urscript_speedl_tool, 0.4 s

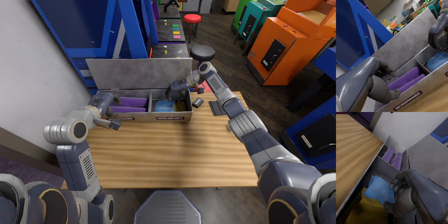R 36 542 514, -17 99 1, -98 -17 7, 34, tips 15 22 124, 21 71 125, 4 71 125, -12 72 121, -27 74 109. L -219 420 348, 4 91 42, -7 43 -90, 32, tips 15 -23 125, 21 -71 125, 4 -70 125, -12 -70 122, -27 -73 109. Base. Head 0 52. Camera 644, 0 79 61, 100 0 0

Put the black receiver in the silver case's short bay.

speedl(in_tool([-0.006, -0.010, -0.086, -0.06, -0.03, 0.17]), a=5) # right
rq_move(165) # right
set_thumb([0.000, 0.000, 0.000]) # right
set_index([0.000, 0.000, 0.000]) # right
set_middle([0.000, 0.000, 0.000]) # right
set_ring([0.000, 0.000, 0.000]) # right
set_little([0.000, 0.000, 0.000]) # right
speedl(in_tool([0.000, 0.000, 0.000, 0.00, 0.00, 0.00]), a=5) # left
rq_move(170) # left
set_thumb([0.000, 0.000, 0.000]) # left
set_index([0.000, 0.000, 0.000]) # left
set_middle([0.000, 0.000, 0.000]) # left
set_ring([0.000, 0.000, 0.000]) # left
set_little([0.000, 0.000, 0.000]) # left
set_base([0.000, 0.000, 0.000])
set_head([0.00, 0.00])
